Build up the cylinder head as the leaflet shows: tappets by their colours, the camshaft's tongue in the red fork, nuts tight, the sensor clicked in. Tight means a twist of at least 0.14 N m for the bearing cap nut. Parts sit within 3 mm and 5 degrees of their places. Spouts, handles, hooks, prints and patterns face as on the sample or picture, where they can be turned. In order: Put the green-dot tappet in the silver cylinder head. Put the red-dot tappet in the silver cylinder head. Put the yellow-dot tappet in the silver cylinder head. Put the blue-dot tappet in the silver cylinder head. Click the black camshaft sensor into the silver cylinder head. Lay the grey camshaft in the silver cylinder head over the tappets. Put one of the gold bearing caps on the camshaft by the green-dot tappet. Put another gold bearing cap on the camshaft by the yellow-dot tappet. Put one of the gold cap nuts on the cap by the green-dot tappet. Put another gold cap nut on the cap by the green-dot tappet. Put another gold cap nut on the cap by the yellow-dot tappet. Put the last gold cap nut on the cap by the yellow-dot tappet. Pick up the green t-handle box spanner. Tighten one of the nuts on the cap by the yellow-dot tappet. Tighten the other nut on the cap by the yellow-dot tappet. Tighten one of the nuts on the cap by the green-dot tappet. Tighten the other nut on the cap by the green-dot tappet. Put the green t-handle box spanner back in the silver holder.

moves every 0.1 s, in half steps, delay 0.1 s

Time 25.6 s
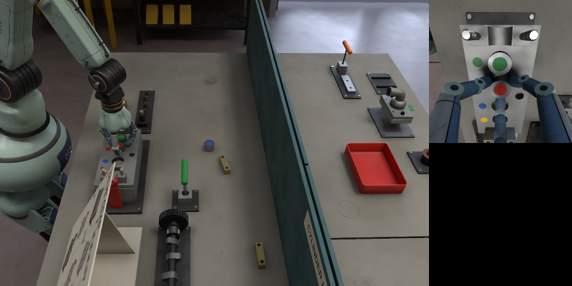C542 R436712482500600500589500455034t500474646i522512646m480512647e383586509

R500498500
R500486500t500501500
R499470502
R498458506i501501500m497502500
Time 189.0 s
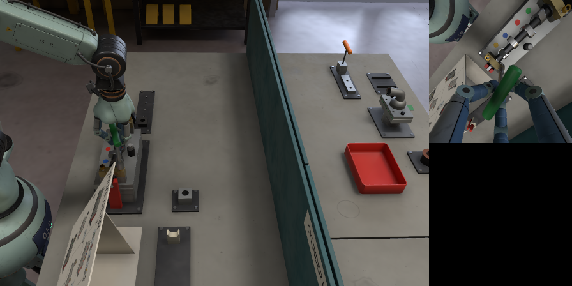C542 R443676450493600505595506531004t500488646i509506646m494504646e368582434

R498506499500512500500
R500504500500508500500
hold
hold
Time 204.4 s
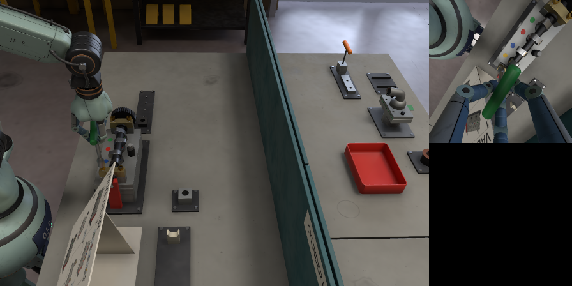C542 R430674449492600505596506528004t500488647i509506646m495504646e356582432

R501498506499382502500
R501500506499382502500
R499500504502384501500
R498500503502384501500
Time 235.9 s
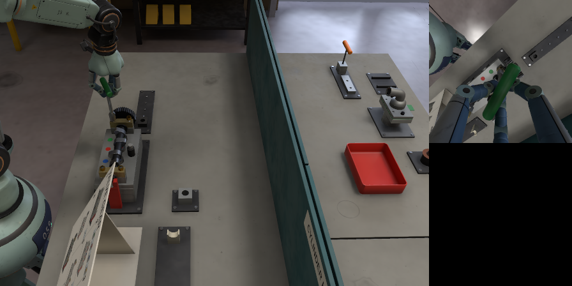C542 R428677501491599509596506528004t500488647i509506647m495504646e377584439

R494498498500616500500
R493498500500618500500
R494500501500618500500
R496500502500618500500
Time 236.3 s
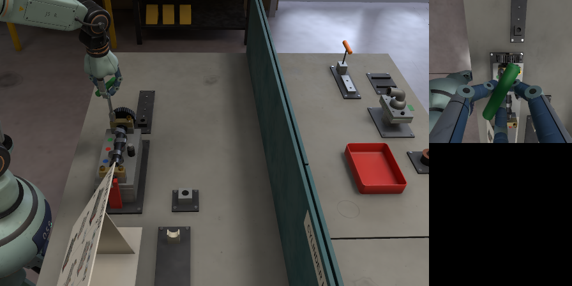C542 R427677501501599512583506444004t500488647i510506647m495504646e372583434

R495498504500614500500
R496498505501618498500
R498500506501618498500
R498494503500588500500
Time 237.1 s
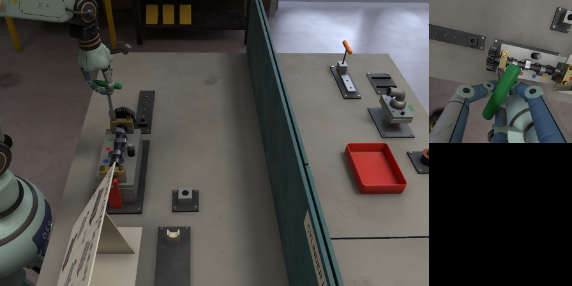C542 R427675502512599504479506402004t500488647i509506647m495504646e372583433

R504498495500382500500t501514492i490488492m505495496
R505500496500382500500t501514493i489488492
R506500499499382502500t501514492m504495497
R506500499499382502500t501514492i490488492
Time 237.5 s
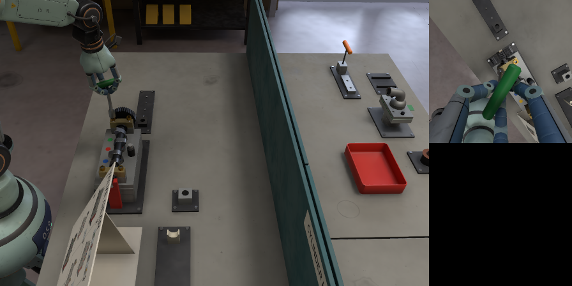C542 R427674501505599512559506419004t500488647i509506647m495504646e371583432

R506500499500382500500
R504500501500384500500
R505498504500382500500
R505500504500384500500
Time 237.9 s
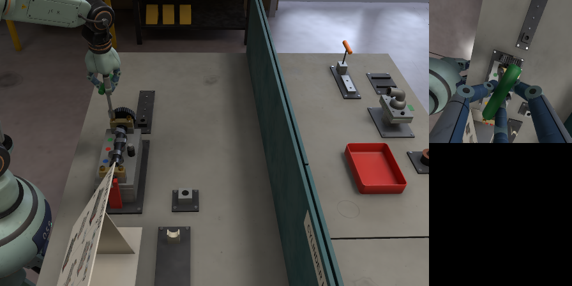C542 R428674501494599511600506494004t500488647i509506647m495504646e374583436

R505500504500382500500
R502500504500382500500
R501500506500382500500
R500500507499384502500
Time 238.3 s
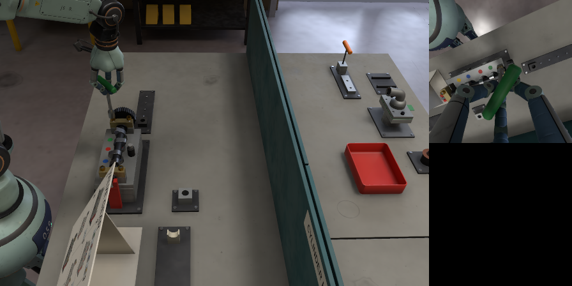C542 R429674502488599503568506573004t500488647i510506647m495504646e379584441

R498498506499382502500
R496500505500384500500
R496500505500384500500
R496498505500382500500
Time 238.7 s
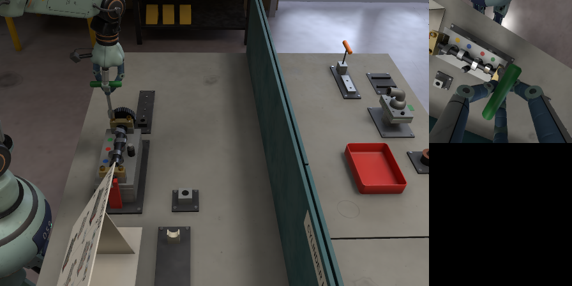C542 R428674503490599492486507599004t500488647i509506647m495504646e382585445

R496498502500384500500
R494500501500386500500
R493500500499384502500
R494498498499384502500
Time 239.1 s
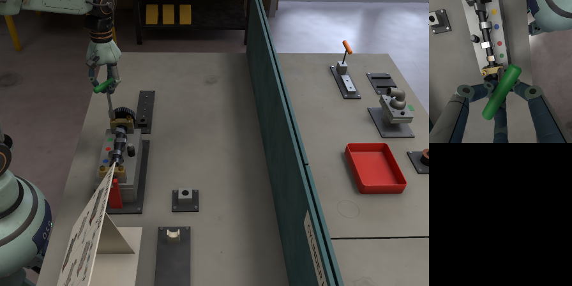C542 R428674503500599487415507552004t500488646i510506647m495504646e380585444

R496498499502384501500
R497498498502416501500
R498498499500462500500t501514493m503496498
hold
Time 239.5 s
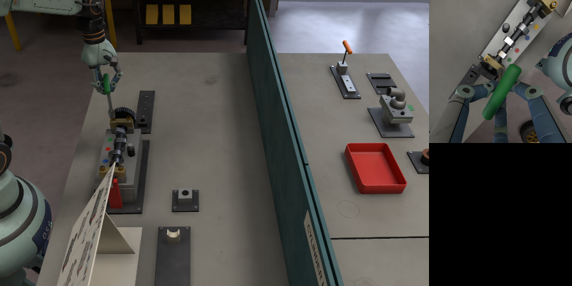C542 R427674503509599491403506476004t500488646i510506647m495504646e377584440

R500500500
R500500500500500500500
R500502500
R501510498
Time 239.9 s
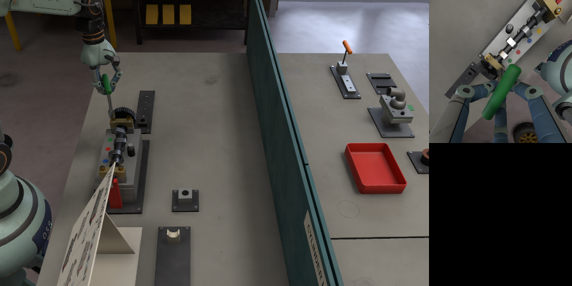C542 R427674503509599491404506472004t500488647i509506647m495504646e376584440

R501512498500530500500
R502508501500578500500
R503504502500608500500
R506504502500616500500
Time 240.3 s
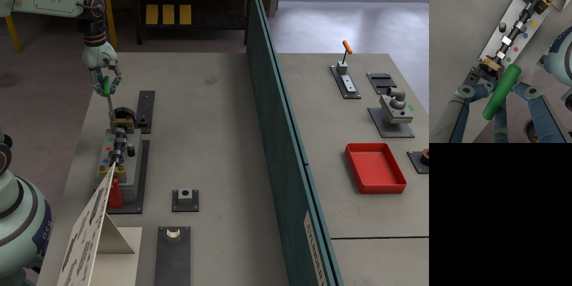C542 R427676503506599489400506499004t500488647i509506647m495504646e378584442

R506504499500618500500
R507502498500618500500
R505500496500616500500
R502500497500616500500
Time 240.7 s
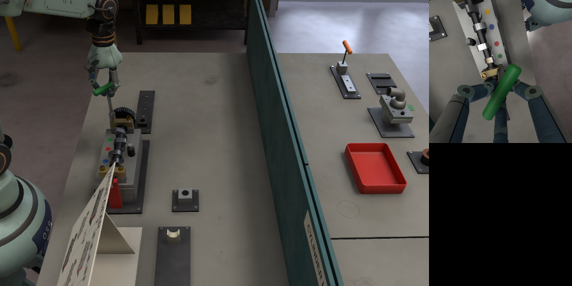C542 R428677503496599488436506576004t500488647i509506647m495504646e381585446

R502500497500614500500
R504500495500616500500
R501500496500616500500
R499500494500616500500
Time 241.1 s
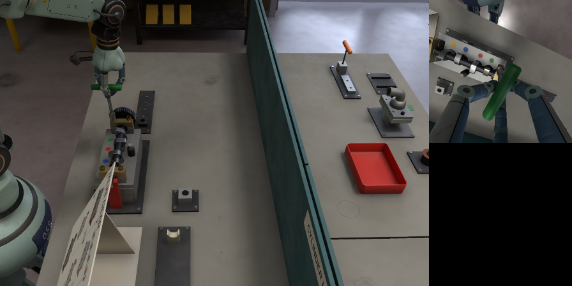C542 R429677502488599496518506598004t500488647i509506647m495504646e382585444

R499500494500616500500
R496500495500618500500
R495500496500616500500
R495500496500616500500
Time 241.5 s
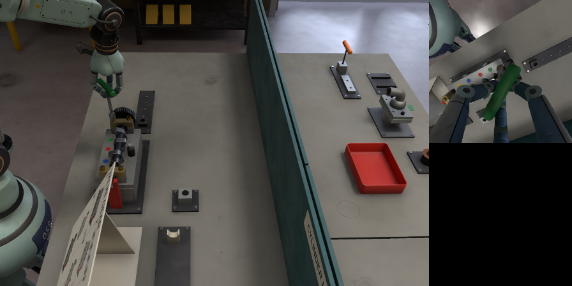C542 R428677502489599506587506548004t500488647i509506647m495504646e378584440

R495498496500618500500
R496498499500616500500
R494500501500616500500
R494500501500616500500
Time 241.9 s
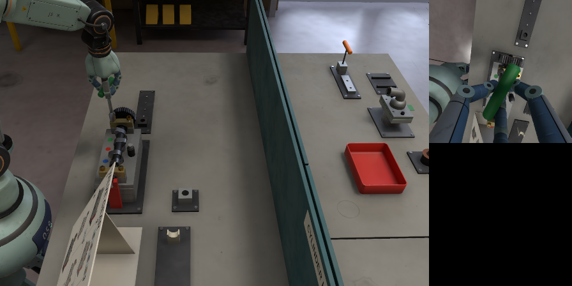C542 R428677501498599512593506464004t500488647i510506647m495504646e373583435

R496498502500618500500
R495498504500618500500
R496500505501616498500
R496500505501618498500
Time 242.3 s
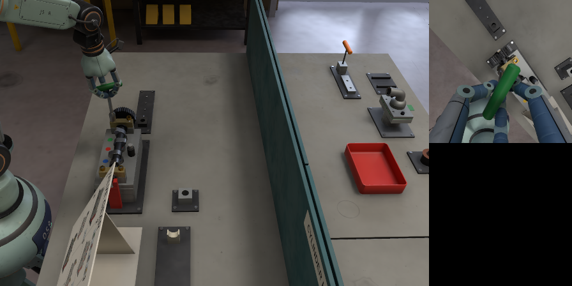C542 R427677501508599509531506405004t500488647i510506647m495504646e371583433

R498492503500586500500
R500484503500540500500
R501484498500478500500
R501490496499424502500t501513493i491489493
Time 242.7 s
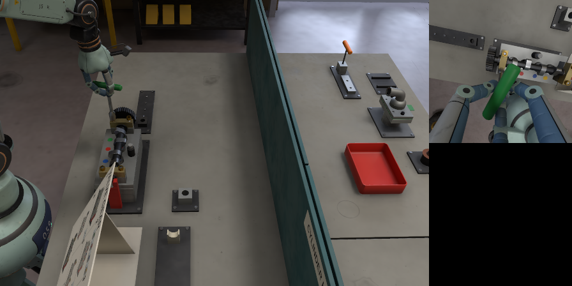C542 R427676502513599503471507404004t500488647i510506647m495504646e372583434

R502496494500392500500t501511494i492490494m503497498
R504498495500384500500t501513493i490489493m504496497
R505500496500384500500t501514493i488488491m506495496
R506500499500382500500t501514492
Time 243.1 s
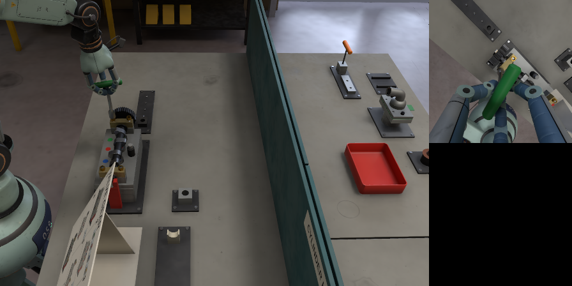C542 R427674501508599510539506408004t500488647i510506647m495504646e371583432

R506500499500382500500t501514493i489488492m505495497
R506500499500382500500t501514493i490488492
R504500501500382500500
R503498502499382502500
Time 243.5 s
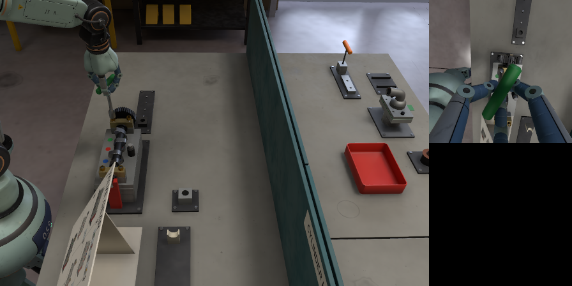C542 R428675501497599512596506473004t500488647i509506647m495504646e373583435

R503500502499384502500t501514492
R505500504500382500500
R504500505500382500500
R501500506500384500500
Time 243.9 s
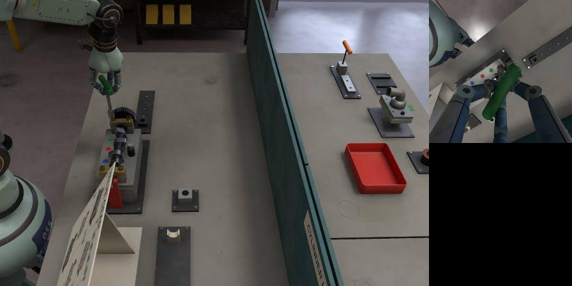C542 R428674502489599505582506557004t500488647i509506647m495504646e378584440

R501500506500382500500
R499498504500382500500
R496498505500382500500t501514492m504496497
R496500505499384502500
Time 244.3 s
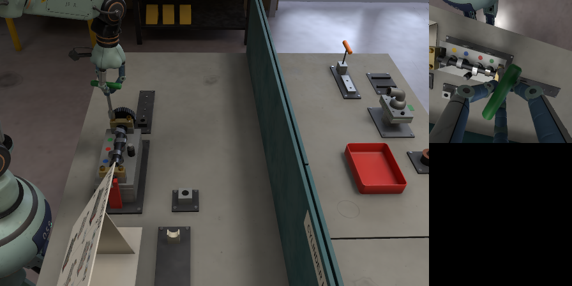C542 R429674502489599494508506599004t500488647i510506647m495504646e381585444

R496500505499382502500
R496498502500384500500
R494498501500382500500
R493500500500384500500
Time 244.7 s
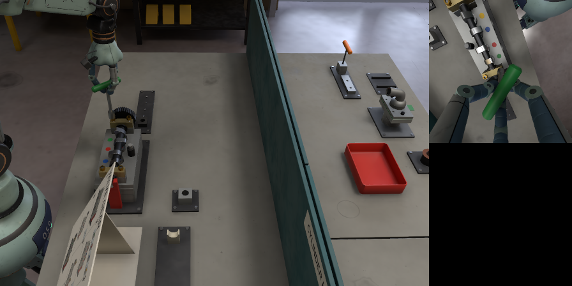C542 R428674503497599487428507569004t500488646i509506647m495504646e381585445

R496500499502384501500
R496498499500386500500
R497498498500414500500
R497498498500460500500
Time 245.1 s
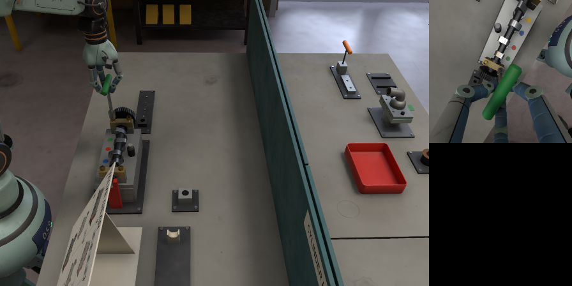C542 R427675503508599490401507490004t500489646i509506647m495504646e377584441

R500498500500490500500
hold
R500500500
R498504499500500500500
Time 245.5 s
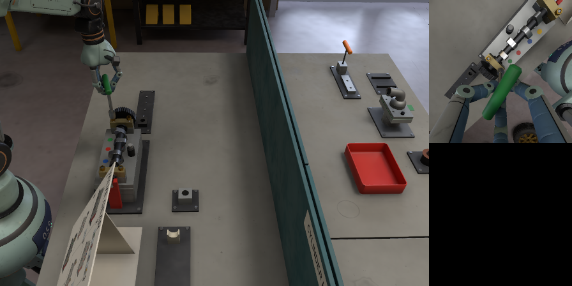C542 R427674503510599491404507472004t500489646i509506647m495504646e376584440

R500510500
R502510501500528500500
R503508502500576500500
R503506502500608500500
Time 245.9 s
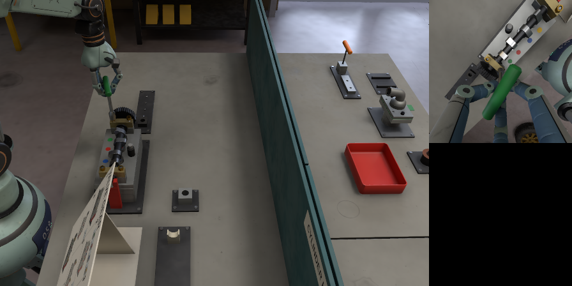C542 R427676503509599491402507479004t500489646i509506647m495504646e377584441

R506504502500618500500
R506502499500618500500
R506500499500618500500
R504500498500616500500
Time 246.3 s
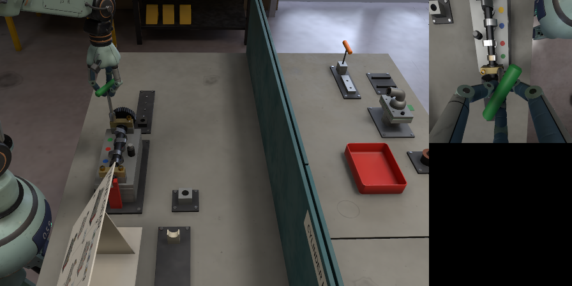C542 R428677503499599487420507559004t500489646i509506647m495504646e381585445

R504500498500618500500
R504500495500618500500
R502500494500616500500
R501500496500618500500t501513493i490487492
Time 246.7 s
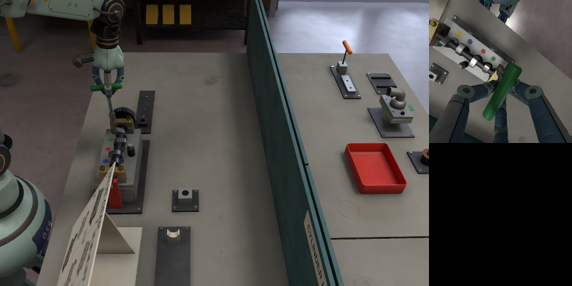C542 R428677503490599493494507600004t500489646i509506647m495504646e382585445

R501500496500616500500
R499500494500618500500
R498500493500616500500
R498500496500618500500
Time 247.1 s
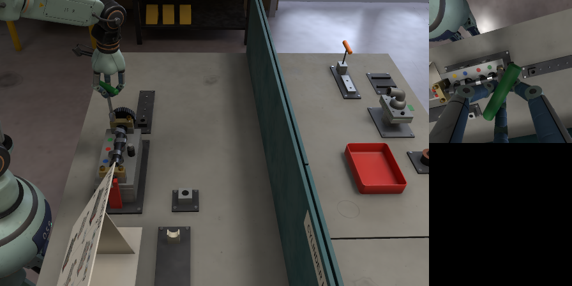C542 R429677502488599504574507567004t500488646i510506647m495504646e380584442

R497500498500616500500
R495500496500616500500
R494500498500616500500
R494498501500616500500
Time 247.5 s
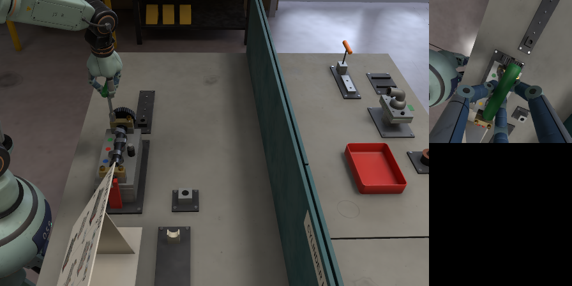C542 R428677501495599512599507485004t500488646i510506647m495504646e375583437

R494498501500616500500
R496498502500620500500
R495500504500618500500
R496500505500618500500
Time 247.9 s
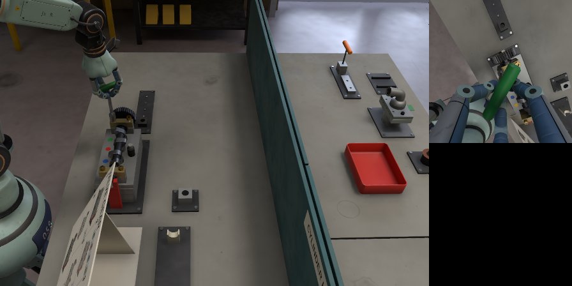C542 R427677501506599511552507415004t500488646i510506647m495504646e372583433

R496498505500618500500
R498492503500588500500
R499484502500540500500
R501484498500480500500
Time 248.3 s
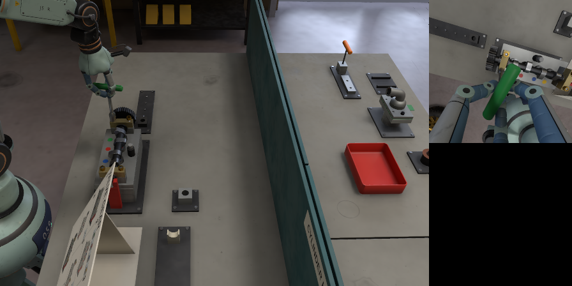C542 R427677502512599504475507403004t500488646i510506647m495504646e372583434

R501490496500422500500
R502498494500392500500
R504500495500384500500
R507500498500384500500
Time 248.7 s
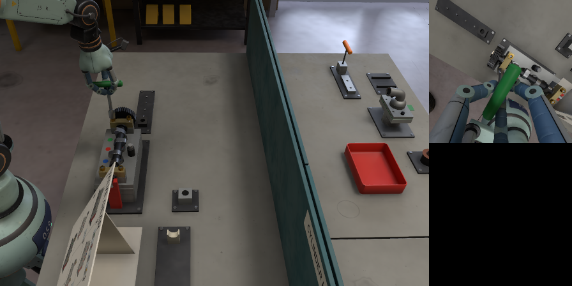C542 R427675502509599509520507402004t500488646i510506647m495504646e371583433

R506498499500386500500
R504498501500384500500
R504500501500382500500
R504500501500382500500
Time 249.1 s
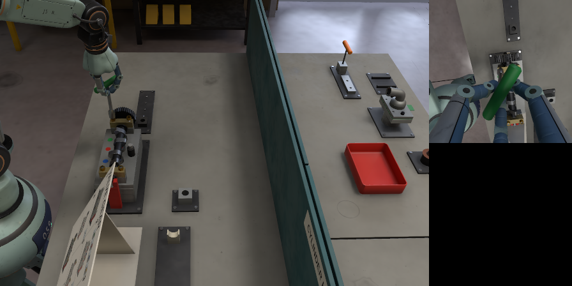C542 R428674501500599513588506452004t500488646i510506647m495504646e372583434

R506500502500382500500
R503500502500382500500
R502500504500382500500
R502500504500384500500
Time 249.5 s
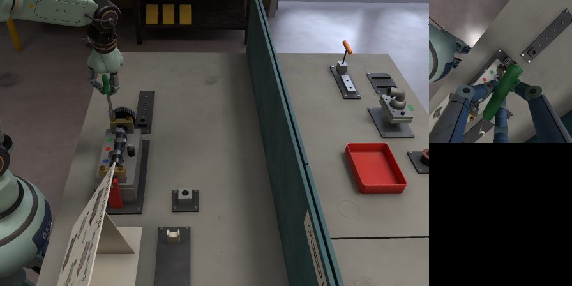C542 R428675502490599508592506538004t500488646i510506647m495504646e377584439

R501500506500382500500
R500498507500384500500
R498498506500384500500
R498500503500384500500
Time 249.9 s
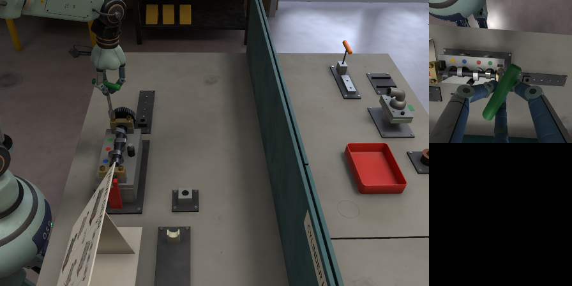C542 R429675503488599497529506596004t500488646i510506647m495504646e381585444

R496500502500382500500
R495500504500382500500
R495498504500384500500
R494498501500386500500
